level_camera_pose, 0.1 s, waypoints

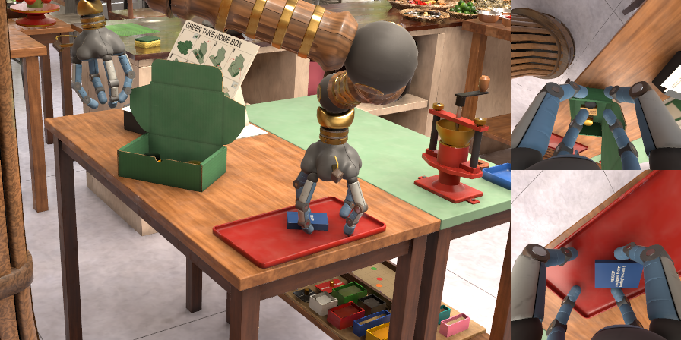R 184 701 1498, 0 100 0, -70 0 71, 97, tips 0 -59 179, 59 0 179, 1 58 179, -58 0 179. L -352 557 1851, 16 98 -7, -49 14 86, 50, tips 0 35 179, 35 0 179, 0 -35 179, -34 0 179. Base. Camera 724, 1 37 93, 100 -4 0
R546675624500600500430500571097t500500500i500500500m500500500r500500500 L412639713516598493451514586050t500500500i500500500m500500500r500500500 B500500500

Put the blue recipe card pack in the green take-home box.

R541675624500600500430500571091t500504500i496500500m500496500r504500500 Li500500501
